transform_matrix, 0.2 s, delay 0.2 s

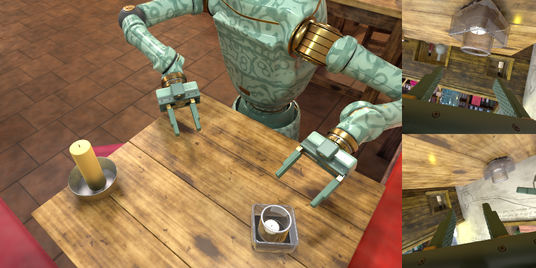R 575 181 151, 36 86 -37, -91 41 5, 46. L 496 472 141, 92 -3 -39, 4 100 1, 86. Camera 878 628 690, -42 -55 -72, -77 63 -2
right matrix: -0.195 -0.912 0.362 0.575 -0.314 0.408 0.857 0.181 -0.929 0.053 -0.366 0.151; gripper: 0.046
left matrix: -0.390 0.037 0.920 0.496 0.021 0.999 -0.031 0.472 -0.920 0.007 -0.391 0.141; gripper: 0.086

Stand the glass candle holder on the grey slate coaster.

right matrix: -0.195 -0.911 0.362 0.575 -0.315 0.408 0.857 0.182 -0.929 0.053 -0.366 0.151
left matrix: -0.389 0.037 0.920 0.495 0.021 0.999 -0.032 0.472 -0.921 0.007 -0.390 0.144
